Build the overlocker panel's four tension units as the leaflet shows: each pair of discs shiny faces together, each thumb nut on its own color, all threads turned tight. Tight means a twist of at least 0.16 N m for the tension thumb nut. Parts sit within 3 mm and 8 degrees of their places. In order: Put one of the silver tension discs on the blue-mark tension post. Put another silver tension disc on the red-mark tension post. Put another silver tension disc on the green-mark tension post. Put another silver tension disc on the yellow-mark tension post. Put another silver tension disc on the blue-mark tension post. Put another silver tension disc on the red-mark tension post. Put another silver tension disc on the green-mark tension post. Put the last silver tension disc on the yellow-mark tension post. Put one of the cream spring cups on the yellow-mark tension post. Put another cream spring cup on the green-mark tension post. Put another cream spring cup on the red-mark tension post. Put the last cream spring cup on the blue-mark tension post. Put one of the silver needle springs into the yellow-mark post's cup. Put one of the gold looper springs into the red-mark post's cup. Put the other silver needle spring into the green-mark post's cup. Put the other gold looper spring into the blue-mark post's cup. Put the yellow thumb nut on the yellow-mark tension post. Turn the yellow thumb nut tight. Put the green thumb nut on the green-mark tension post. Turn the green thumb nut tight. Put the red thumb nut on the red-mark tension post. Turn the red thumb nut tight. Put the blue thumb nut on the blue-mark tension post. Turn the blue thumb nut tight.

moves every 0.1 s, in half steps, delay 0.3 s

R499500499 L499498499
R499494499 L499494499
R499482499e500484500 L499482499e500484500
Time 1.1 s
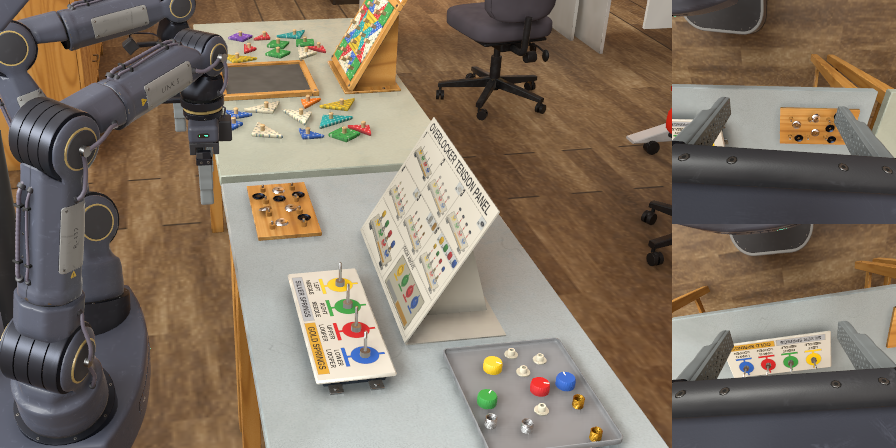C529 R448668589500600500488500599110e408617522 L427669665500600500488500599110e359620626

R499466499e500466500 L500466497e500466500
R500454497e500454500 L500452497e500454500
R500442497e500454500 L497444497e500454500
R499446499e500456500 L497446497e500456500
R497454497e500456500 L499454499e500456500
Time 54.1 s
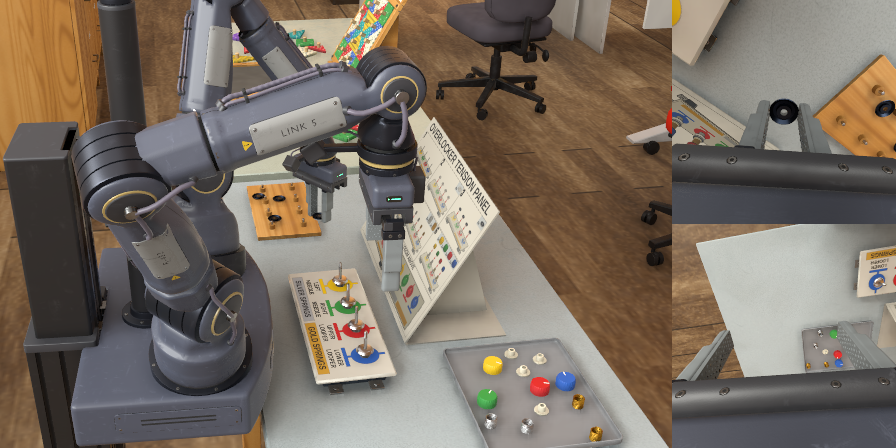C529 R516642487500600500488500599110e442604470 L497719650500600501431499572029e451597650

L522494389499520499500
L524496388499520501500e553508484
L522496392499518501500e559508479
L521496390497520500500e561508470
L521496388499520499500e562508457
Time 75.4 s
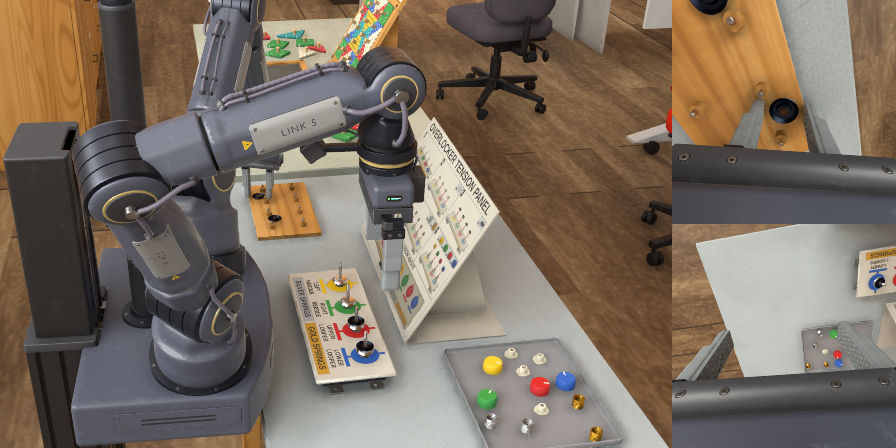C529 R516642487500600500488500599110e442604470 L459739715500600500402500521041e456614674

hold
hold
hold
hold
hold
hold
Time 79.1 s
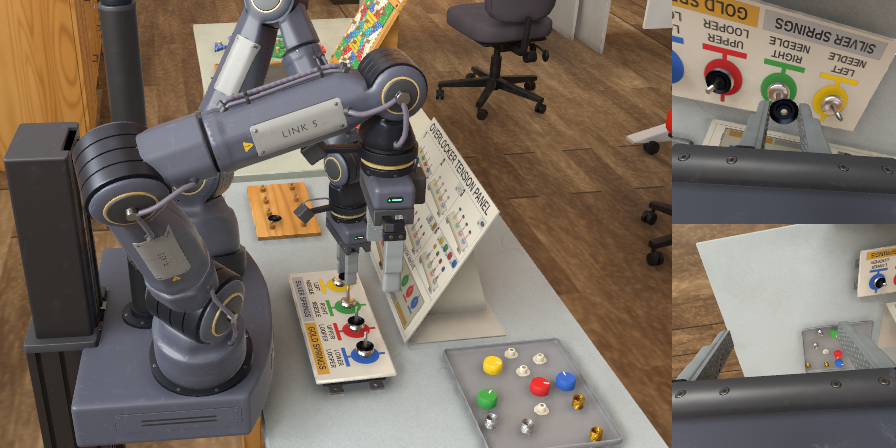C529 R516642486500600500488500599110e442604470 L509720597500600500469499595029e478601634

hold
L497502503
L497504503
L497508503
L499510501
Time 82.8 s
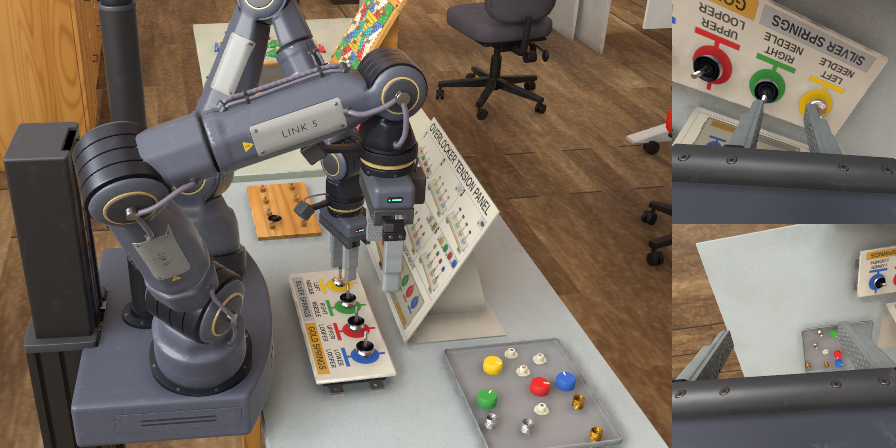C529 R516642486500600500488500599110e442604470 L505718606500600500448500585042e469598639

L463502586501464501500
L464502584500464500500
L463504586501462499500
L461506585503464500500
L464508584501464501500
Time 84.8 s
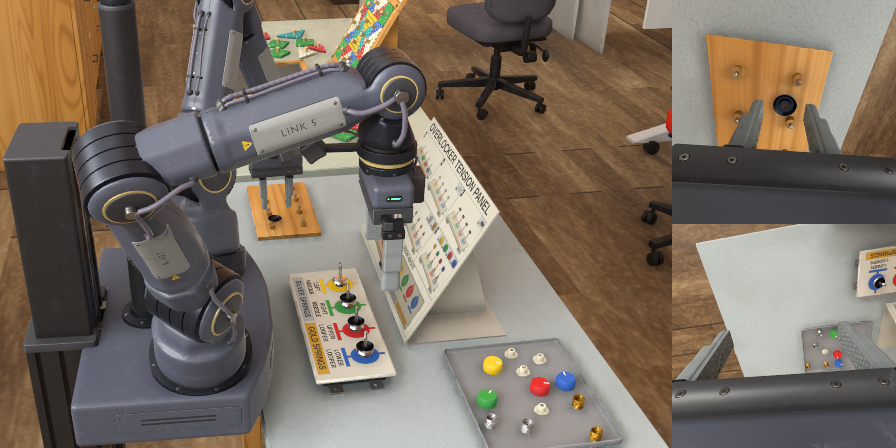C529 R516642487500600500488500599110e442604470 L470730688500600500403500475042e453602658

hold
hold
hold
hold
L500500500
L501500499
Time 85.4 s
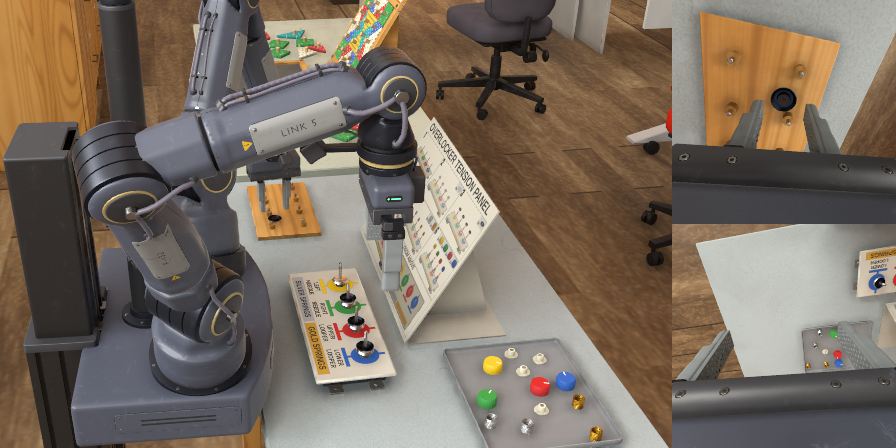C529 R516642487500600500488500599110e442604470 L470732689500600500404500472042e454603659

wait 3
L499510499
L499522499
L499528499
L499526499
L499518499
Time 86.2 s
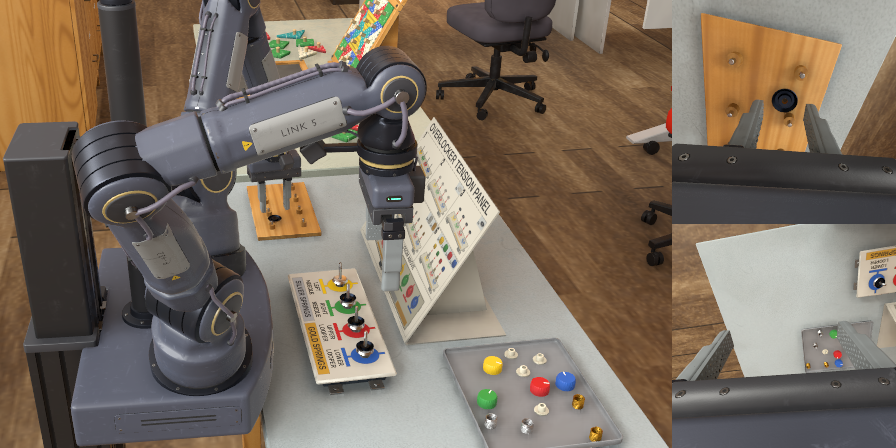C529 R516642487500600500488500599110e442604470 L470734689500600500404500472042e456604661

L499510499
L500504500
hold
hold
L497498500500500500479
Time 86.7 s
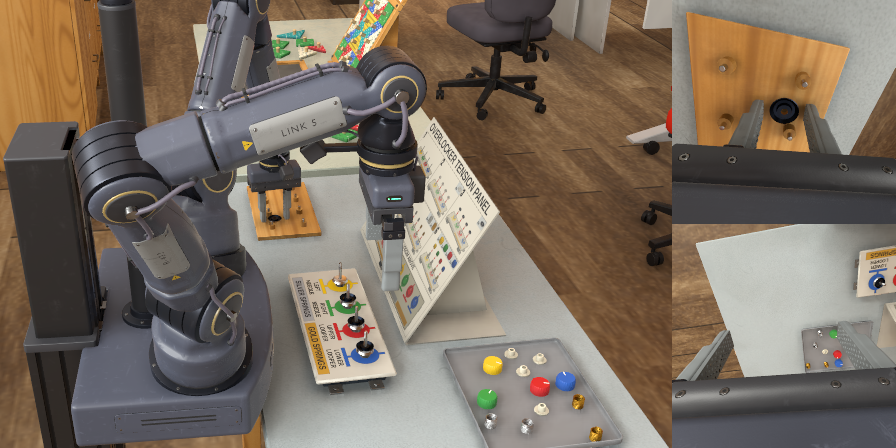C529 R516642487500600500488500599110e442604470 L470739689500600500404500472042e458607664

hold
hold
hold
hold
hold
L500496500500502500500
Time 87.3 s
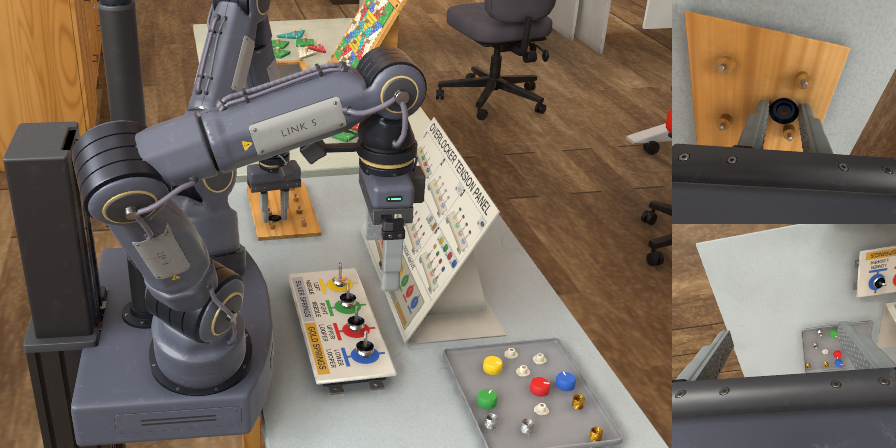C529 R516642487500600500488500599110e442604470 L470739689500600500404500472029e458607664

L500478497500508500500
L501456493500516500500
L512442470500526500500
L525440444500534500500
L537448420500538500500
L543460405500538500500
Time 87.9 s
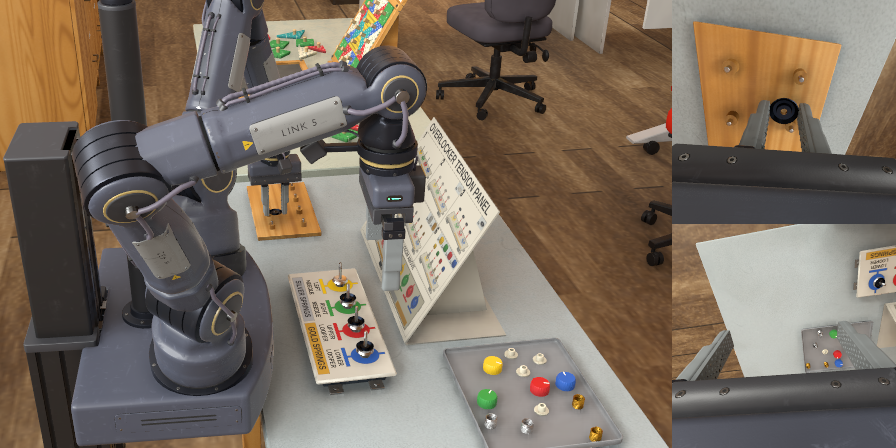C529 R516642487500600500488500599110e442604470 L471731686500600500402500482029e454602658

L547472398499538499500
L547478398499536499500
L549480395500536500500
L548482397499536501500
L548486397497538500500
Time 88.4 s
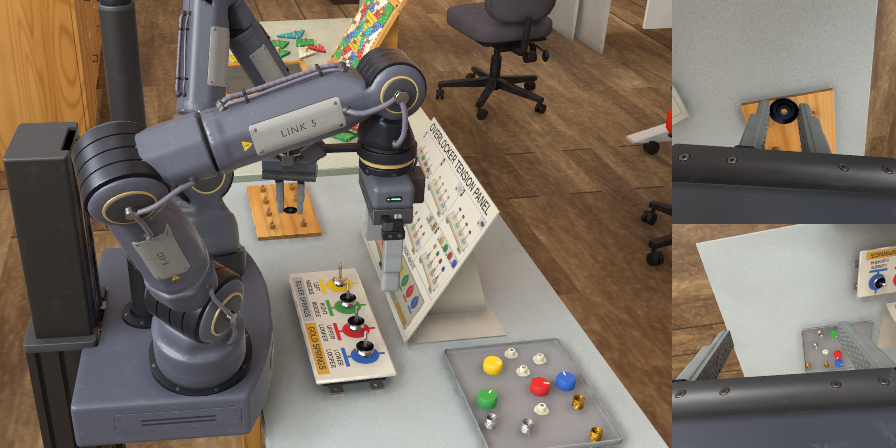C529 R516642487500600500488500599110e442604470 L484721660500600501402500519029e445596648

L549490395499538499500
L549494393499538499500e549504497
L549496393499538499500e561506491
L548500400497534500500e567508484
L544502407497530500500e569510477
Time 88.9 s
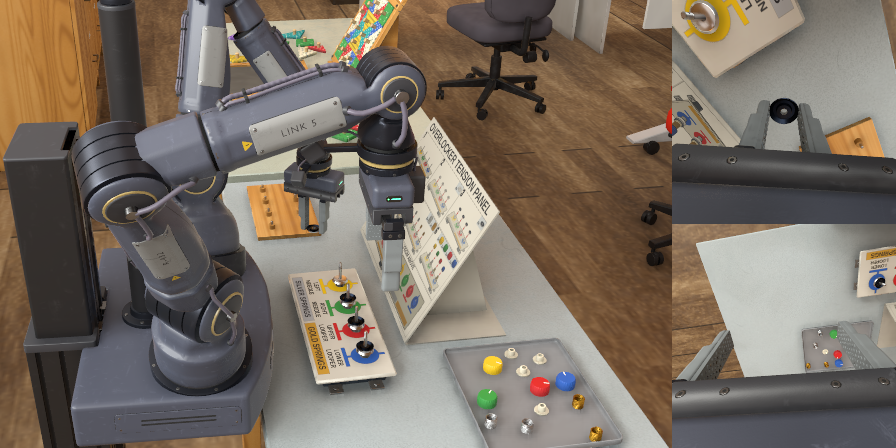C529 R516642487500600500488500599110e442604470 L495718636500600501412500547029e451596646

L533508427499522501500
L521510451499516499500
L509508479499508499500
L503504494
hold
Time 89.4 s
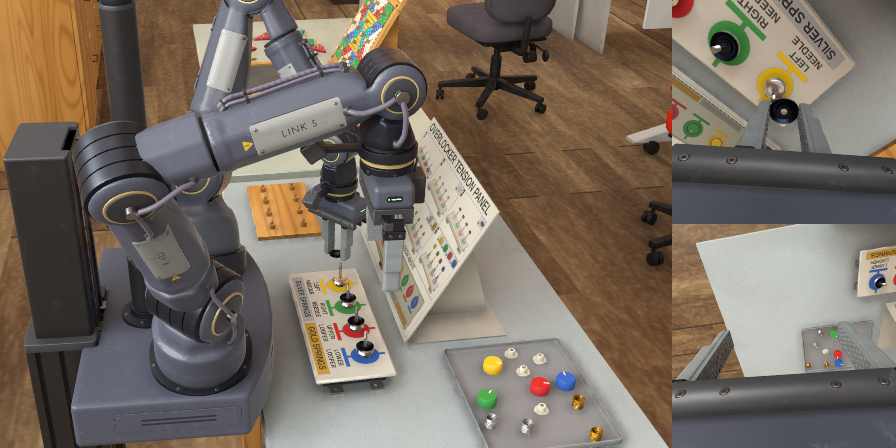C529 R516642486500600500488500599110e442604470 L505720616500600500425499567029e467598641

hold
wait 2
L496498502
hold
L497498503
hold
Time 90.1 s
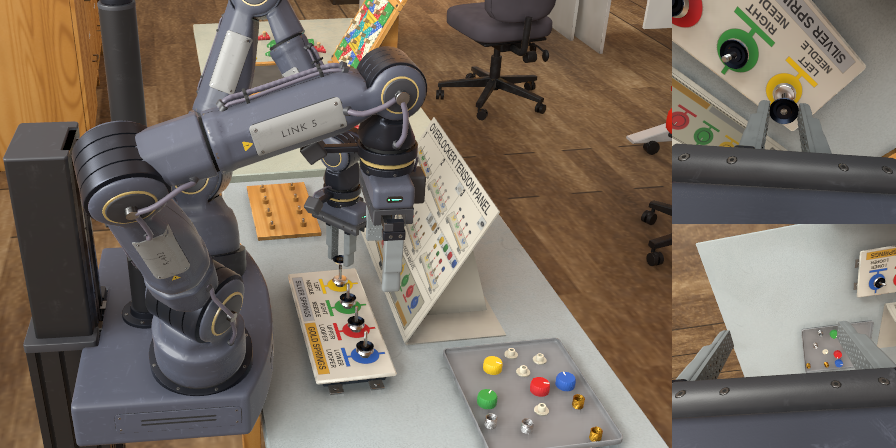C529 R516642486500600500488500599110e442604470 L506720615500600500426500567029e468598641

hold
L497500500
hold
L499504501
L500508500
L500510500
L499508501
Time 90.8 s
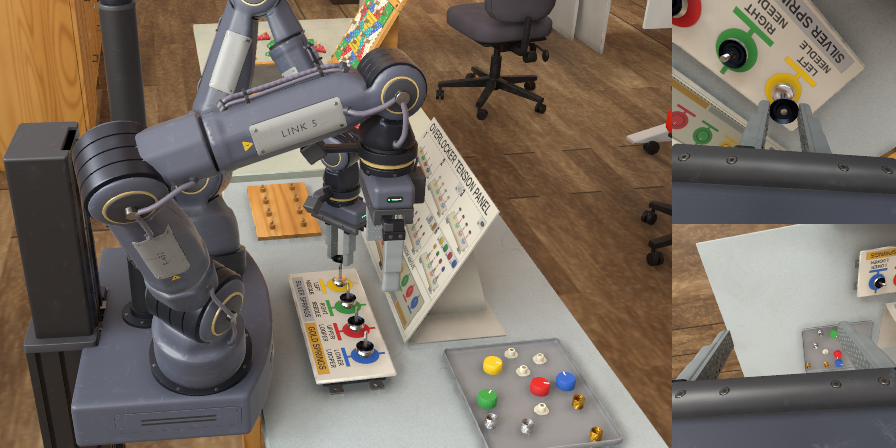C529 R516642486500600500488500599110e442604470 L506721615500600500426500567029e468598641

L497506500
L497502500
hold
hold
L499512501
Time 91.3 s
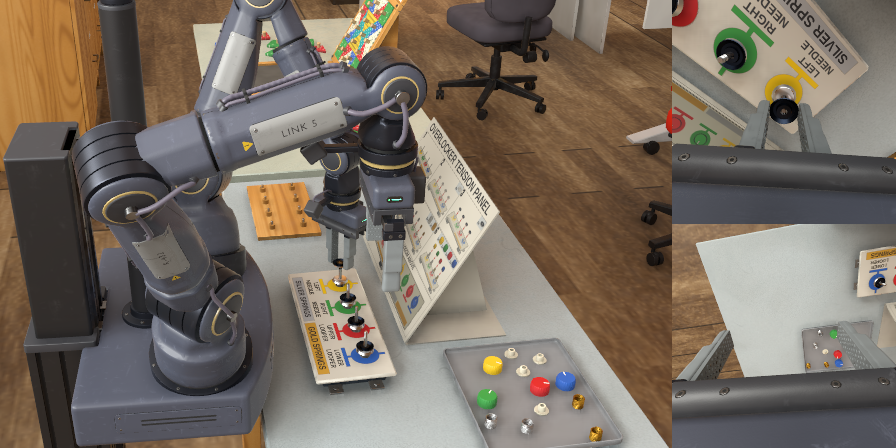C529 R516642486500600500488500599110e442604470 L506722615500600500426500567029e470599640

L499524501
R499498501 L497532500
L497532500
L497524500
L499512501500500500510
hold
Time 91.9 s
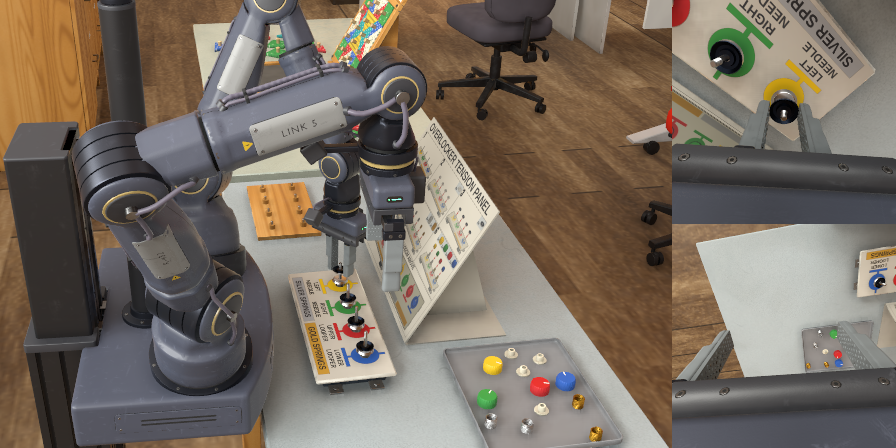C529 R516642487500600500488500599110e442604470 L506729615500600500426500567029e476601638

hold
hold
L497496500
L497476500
L497452503
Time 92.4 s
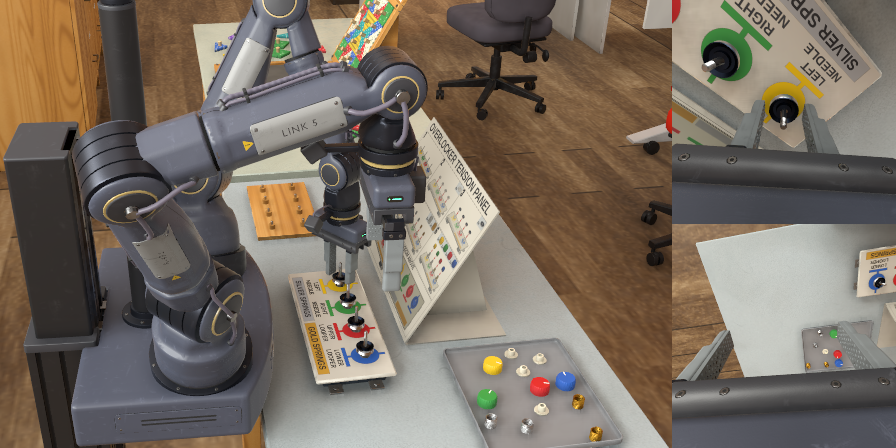C529 R516642487500600500488500599110e442604470 L506730615500600500426500567039e478602638

L492428512
R497502503500500500460 L484416523
R510518510500500500460 L470418546
R527538520500500500460 L457430566
R549558533 L447448582
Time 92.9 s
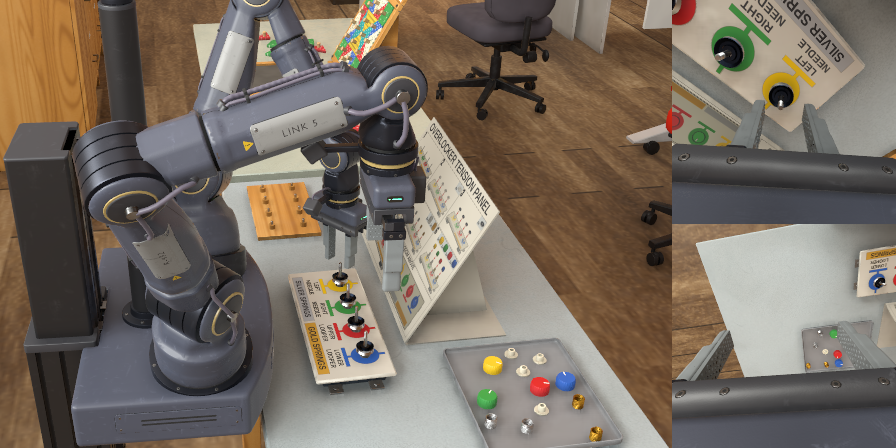C529 R516643487500600500488500599110e442604470 L504714618500600500426500567039e463597642

R565568542 L446458586
R575570549500500497460 L443468589
R581570552500500497460 L442472594
R581566552500500497460 L442476594
R583564551501500499469 L442480594
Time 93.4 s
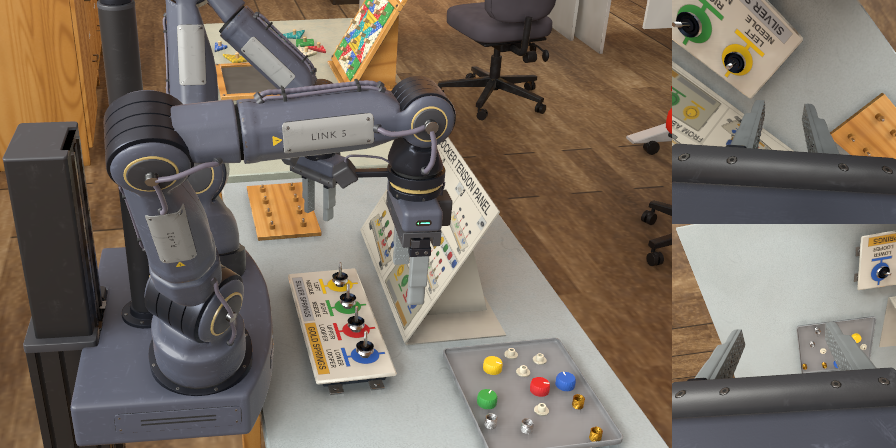C529 R529657495499600500488500599071e452596484 L492703637500600500426500567039e432595645

R585564553 L440484595
R586564551 L440488595
R582564550 L443492589
R582566550 L446496584
R579570550 L459500566
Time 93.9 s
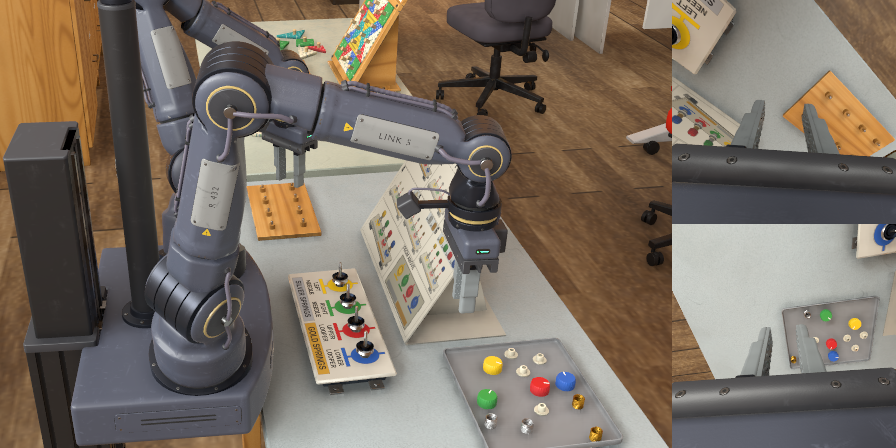C529 R550673508499600500488500599025e475593509 L477698661500600499426501567039e416596639

R578574549 L473504546
R575580546e582554553 L485504522
R571582545e579560547
R563588541 L497500500
R555592535
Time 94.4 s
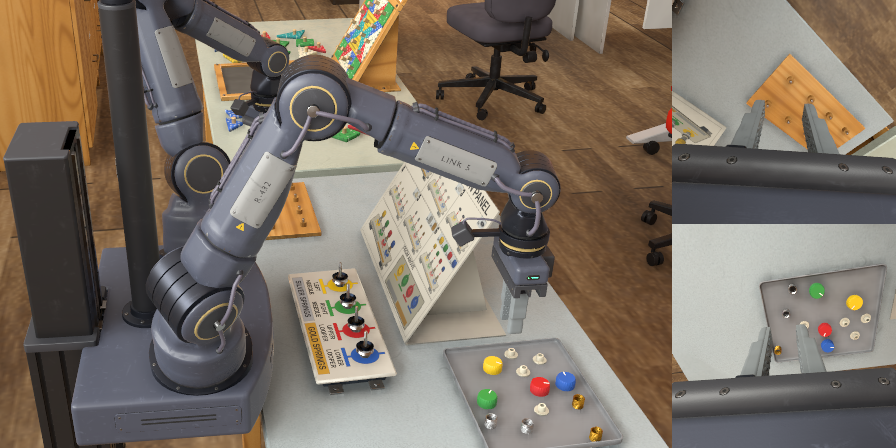C529 R572694522499600500488500599025e498604523 L468699675500600500426500567039e416596638

R549602530
R540606524
R529608519
R517598511
R509578505
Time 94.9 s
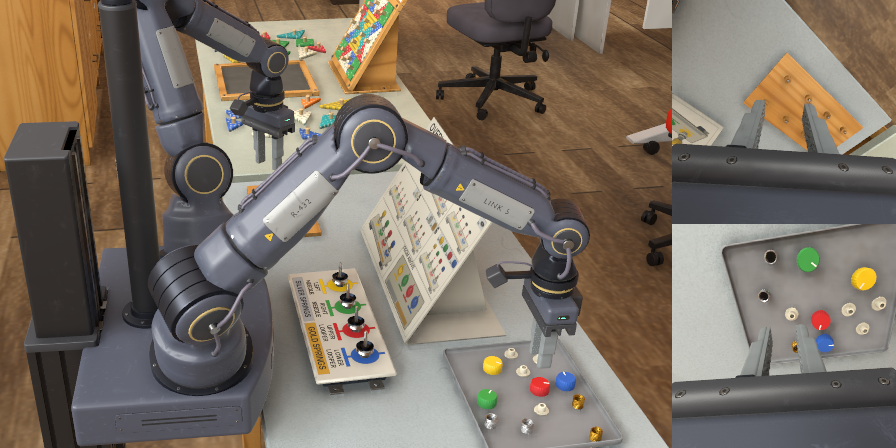C529 R584717529499600500488500599025e516621531 L468699675500600500426500567039e416596638

R503552503
R499524501
hold
hold
R499498499
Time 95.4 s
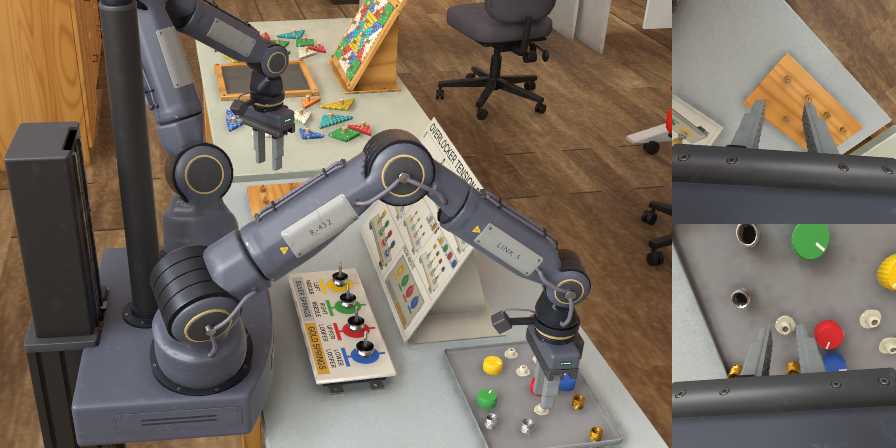C529 R587735531500600500488500599025e523631532 L468699675500600500426500567039e416596637

hold
hold
L498498496
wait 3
R500512500
R499522501
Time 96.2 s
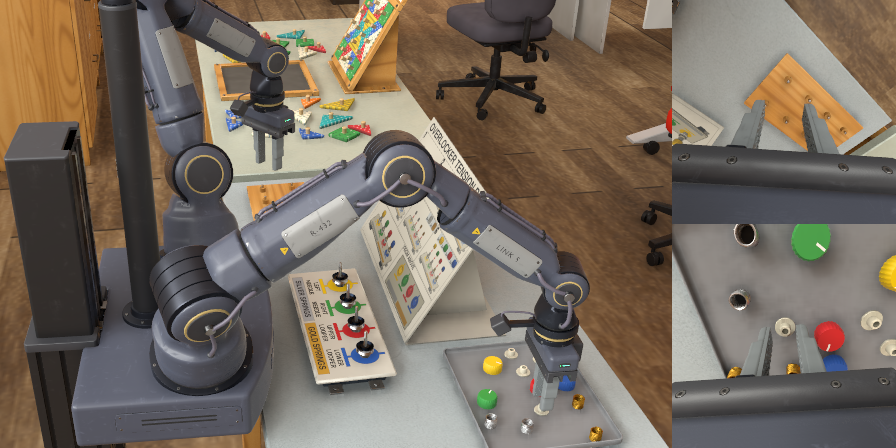C529 R587735531500600501488499599025e523631532 L469699675500600500426500567039e415596637

R499522501
R497512500
hold
hold
hold
